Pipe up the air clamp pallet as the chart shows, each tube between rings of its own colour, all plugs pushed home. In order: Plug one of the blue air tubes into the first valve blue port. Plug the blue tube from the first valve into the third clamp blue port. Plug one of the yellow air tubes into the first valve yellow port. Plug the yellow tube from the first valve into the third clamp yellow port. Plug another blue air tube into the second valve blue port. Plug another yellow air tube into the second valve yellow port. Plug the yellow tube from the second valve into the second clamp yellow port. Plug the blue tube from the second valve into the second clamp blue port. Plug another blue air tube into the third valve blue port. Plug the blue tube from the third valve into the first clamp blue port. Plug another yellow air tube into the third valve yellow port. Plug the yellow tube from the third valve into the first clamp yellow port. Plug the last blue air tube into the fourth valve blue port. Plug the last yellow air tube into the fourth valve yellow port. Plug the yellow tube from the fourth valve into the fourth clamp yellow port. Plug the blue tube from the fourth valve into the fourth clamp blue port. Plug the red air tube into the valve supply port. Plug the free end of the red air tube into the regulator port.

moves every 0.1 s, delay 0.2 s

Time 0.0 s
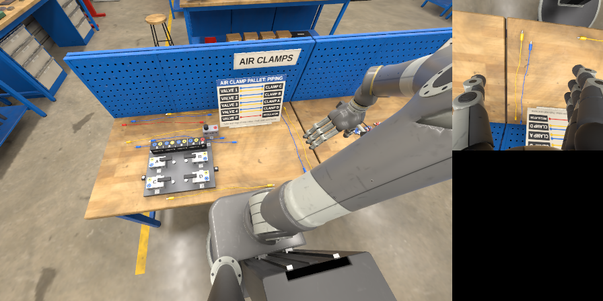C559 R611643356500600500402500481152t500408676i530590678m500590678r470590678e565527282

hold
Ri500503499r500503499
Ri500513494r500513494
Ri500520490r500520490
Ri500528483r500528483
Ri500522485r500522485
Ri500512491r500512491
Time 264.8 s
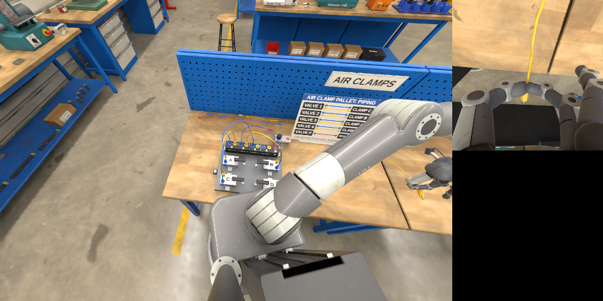C559 R699660308504598482600495498000t500488658i530594676m500505661r470595676e600569317

R477444517504494502500
R476444518504494502500
R474445520504494502500
R471447521504494502500
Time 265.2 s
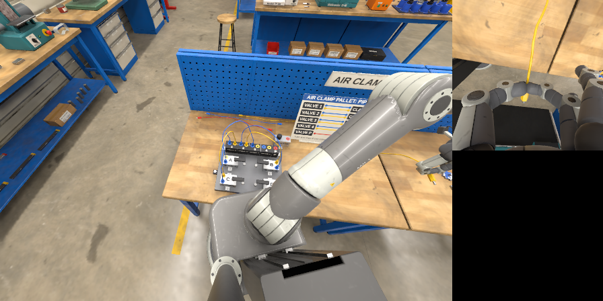C559 R688635316504599489600496506000t500488658i530594676m500505661r470595676e588553316

R469451523505494502500
R466454526505494502500
R462458528505493502500
R459463531505493502500
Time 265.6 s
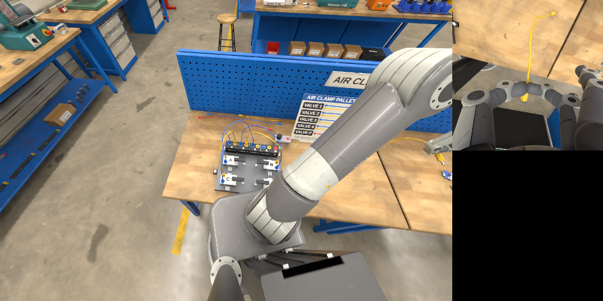C559 R675613326504600496599497515000t500488658i530594676m500505661r470595676e575541312

R457468533506493503500
R455472535506493503500
R454476535505493503500
R453477536505493503500
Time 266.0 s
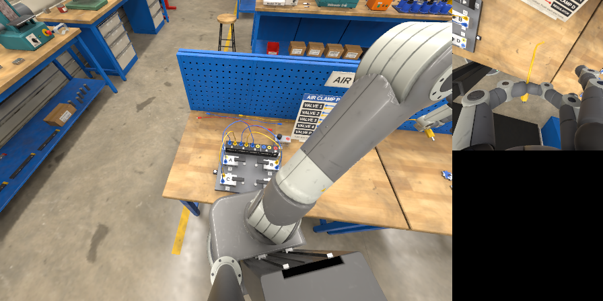C559 R656599340501600505597497526000t500488658i530594676m500505661r470595676e561532306

R453478536506493503500
R454478535506493503500
R454478535506492503500
R453478536506492503500
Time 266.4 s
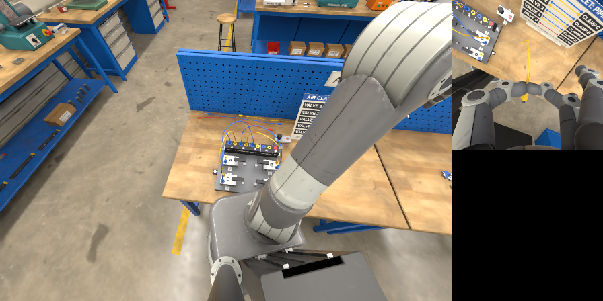C559 R635589356497599514593498536000t500488658i530594676m500505661r470595676e550527300

R453478536506493503500t500523483m500463467r500499501
R454478535506493503500t500521485i500499501m500466471
R454479535506493503500t500519487i500498501m500469475r500498501
R454479535506493503500t500516489i500495502m500473479r500495502
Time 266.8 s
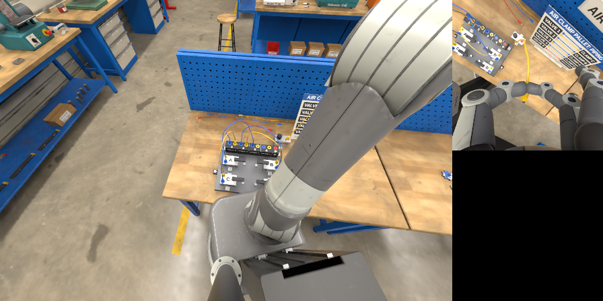C559 R614579372492597522588497547000t500488658i530594676m500505661r470594676e544524296

R454478536506493503500t500513492i500496501m500477484
R457480533506494503500t500512492i500499500m500479485r500499500
R474488520i500502499r500502499
R492496506501499501500t500515490i500504499m500475481r500503499
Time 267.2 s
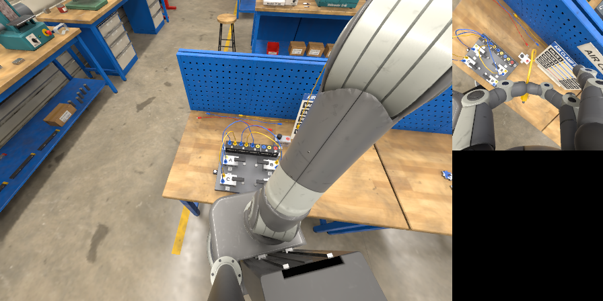C559 R594570387486595529583496555000t500487658i530590678m500505661r470590678e540523295

Ri500502499
Rt500513492m500479485
hold
Ri500501500
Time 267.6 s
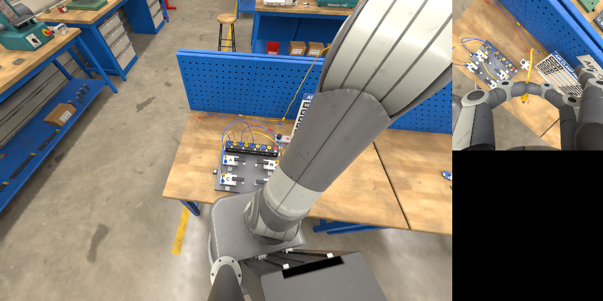C559 R591569389485594529583496556000t500487658i530593677m500505661r470593677e539523295

R491496506501499501500r500501500
R472488521503496502500i500501500
R456483532505494502500
R449484533505494502500
